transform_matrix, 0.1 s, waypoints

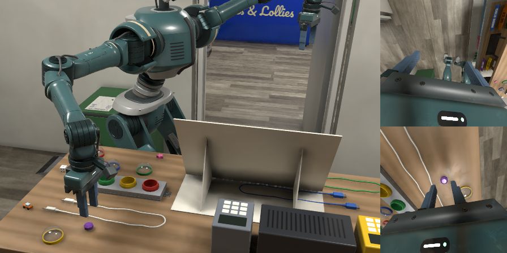R 287 -701 853, -1 0 -100, 23 -97 0, 35. L 499 290 1095, 0 0 -100, 0 -100 0, 110. Base. Camera 955 -1286 1492, -48 76 -43, 85 53 1
right matrix: 0.973 0.232 -0.008 0.287 0.232 -0.973 -0.005 -0.701 -0.009 0.003 -1.000 0.853; gripper: 0.035
left matrix: 1.000 0.002 0.000 0.499 0.002 -1.000 0.000 0.290 0.000 0.000 -1.000 1.095; gripper: 0.110
base: 0.000 0.000 0.000

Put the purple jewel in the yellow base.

right matrix: 0.972 0.234 -0.010 0.285 0.234 -0.972 -0.003 -0.701 -0.011 0.000 -1.000 0.849
left matrix: 1.000 0.002 0.000 0.500 0.002 -1.000 0.000 0.290 0.000 0.000 -1.000 1.095
